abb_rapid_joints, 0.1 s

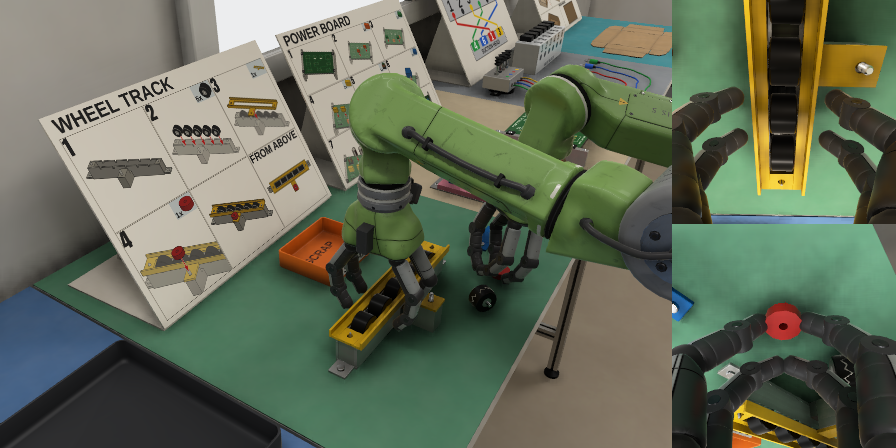R joints 1 -26 37 89 155 106 20, 436 -167 21, 21 15 -97, -58 81 0, 21, tips 18 -18 146, 18 18 146, -18 6 143, -18 -7 143. L joints -23 36 -8 70 139 121 148, 558 -9 46, 0 -1 -100, -97 23 0, 60, tips 18 38 146, 18 -38 147, -18 -38 146, -18 38 146. Torso joints 770. Base. Camera 407 569 528, 29 -80 -52, -94 -34 0
T_ROB_R: MoveAbsJ [1.3,-26.2,37.2,89.0,155.2,106.1,20.1], vmax, fine, tool0;
T_ROB_R: g_MoveTo 20.6;
T_ROB_R: Set_thumb [18.4,-18.3,146.2];
T_ROB_R: Set_index [18.4,18.3,146.4];
T_ROB_R: Set_middle [-18.4,5.7,142.7];
T_ROB_R: Set_ring [-18.4,-6.6,142.6];
T_ROB_L: MoveAbsJ [-23.1,36.3,-8.0,70.0,139.0,121.3,148.0], vmax, fine, tool0;
T_ROB_L: g_MoveTo 59.9;
T_ROB_L: Set_thumb [18.4,37.9,146.4];
T_ROB_L: Set_index [18.4,-37.9,146.5];
T_ROB_L: Set_middle [-18.4,-37.9,146.5];
T_ROB_L: Set_ring [-18.4,37.8,146.3];
Set_torso [770.5];
Set_base [0.0,0.0,0.0];

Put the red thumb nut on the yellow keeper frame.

T_ROB_R: MoveAbsJ [1.6,-26.7,38.6,89.4,154.5,108.6,16.8], vmax, fine, tool0;
T_ROB_R: g_MoveTo 5.7;
T_ROB_R: Set_thumb [18.4,-6.0,141.5];
T_ROB_R: Set_index [18.4,1.5,140.0];
T_ROB_R: Set_middle [-18.4,0.0,140.2];
T_ROB_R: Set_ring [-18.4,-1.1,140.0];
T_ROB_L: MoveAbsJ [-23.0,35.9,-6.9,71.5,136.9,124.8,145.9], vmax, fine, tool0;
T_ROB_L: g_MoveTo 60.8;
T_ROB_L: Set_thumb [18.4,38.3,146.4];
T_ROB_L: Set_index [18.4,-38.8,146.5];
T_ROB_L: Set_middle [-18.4,-38.8,146.5];
T_ROB_L: Set_ring [-18.4,38.6,146.4];
Set_base [0.1,-0.1,0.0];
